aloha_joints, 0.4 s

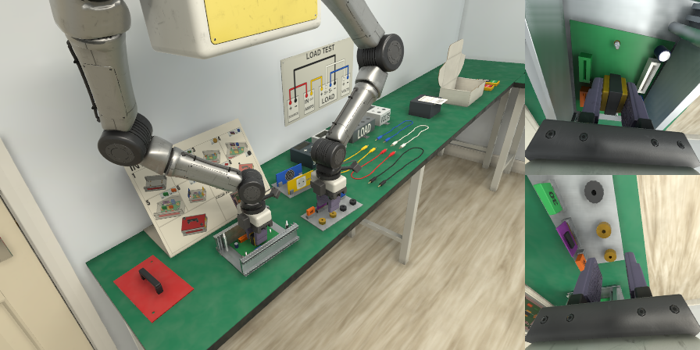R joints -17 44 -80 100 -12 -55 7, -47 -222 77, 0 0 -100, -99 11 0, 34. L joints 28 0 -134 78 23 -61 -147, 49 -9 39, 0 1 -100, -100 6 0, 28. Torso joints 682. Base. Camera -550 444 694, 66 -55 -52, -68 -72 -10
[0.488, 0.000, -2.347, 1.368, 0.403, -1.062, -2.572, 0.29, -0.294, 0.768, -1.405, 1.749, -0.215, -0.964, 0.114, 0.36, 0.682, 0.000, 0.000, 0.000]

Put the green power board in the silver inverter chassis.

[0.487, -0.001, -2.348, 1.366, 0.400, -1.063, -2.570, 0.40, -0.245, 0.683, -1.426, 1.616, -0.191, -0.920, 0.106, 0.36, 0.682, 0.000, 0.000, 0.000]
